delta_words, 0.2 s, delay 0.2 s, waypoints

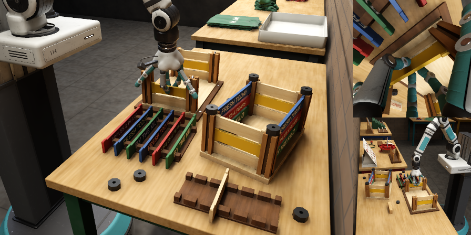R -23 465 992, 4 99 14, 38 -15 91, 20, tips 0 -18 147, 109 -35 133, 11 15 147, -11 14 147, -108 -35 133. Base. Camera 558, 0 51 86, 100 0 0

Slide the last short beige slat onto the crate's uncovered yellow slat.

R open 1t500500500i504499497m500500500r500500500l496498496 B500500500
